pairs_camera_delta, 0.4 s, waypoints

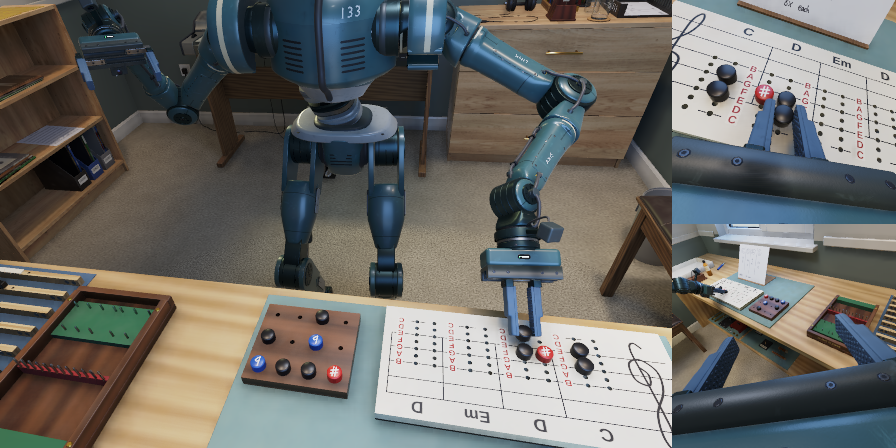R -409 -283 783, 48 74 -47, -86 29 -43, 110. L 289 160 620, -4 96 -26, -99 -1 11, 21. Base. Camera 1349, -6 -77 -63

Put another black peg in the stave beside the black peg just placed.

R: position x=+0 y=+1 z=-1 rotation rx=+0.1 ry=+0.0 rz=+0.0 | L: position x=+1 y=+18 z=+16 rotation rx=+0.7 ry=+0.0 rz=+0.0 grip=-21 | base forward=+0 left=+0 turn_left=+0.0
